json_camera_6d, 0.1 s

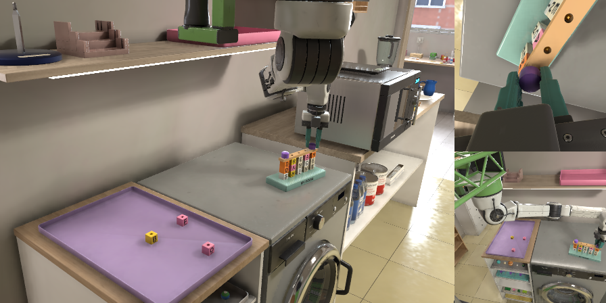R 320 -29 1511, -3 93 36, -99 -8 13, 25. Base. Camera 624, 3 -93 -35
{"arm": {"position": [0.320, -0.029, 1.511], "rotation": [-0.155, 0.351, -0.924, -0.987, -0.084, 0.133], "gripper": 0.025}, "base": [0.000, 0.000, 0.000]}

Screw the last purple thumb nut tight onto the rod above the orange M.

{"arm": {"position": [0.319, -0.030, 1.511], "rotation": [-0.152, 0.352, -0.924, -0.988, -0.083, 0.131], "gripper": 0.040}, "base": [0.000, 0.000, 0.000]}
